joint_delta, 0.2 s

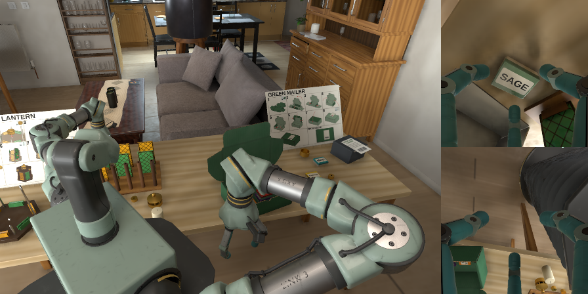R joints 119 33 -89 135 -93 103 117, 298 -113 998, 0 0 -100, -66 75 0, 73, tips 0 -45 146, 38 22 146, -39 22 147. L joints 124 88 -129 61 -126 108 -105, 297 747 837, -7 4 -100, 73 -68 -8, 71, tips 0 44 147, 38 -22 147, -38 -22 147. Torso joints 262. Base. Camera -61 -410 1605, 58 59 -56, 72 -70 1

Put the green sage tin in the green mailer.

R500501500500500500500501t500500500i500500500m500500500 L475505494503534455521501t500500500i501500500m499500500 B500500500
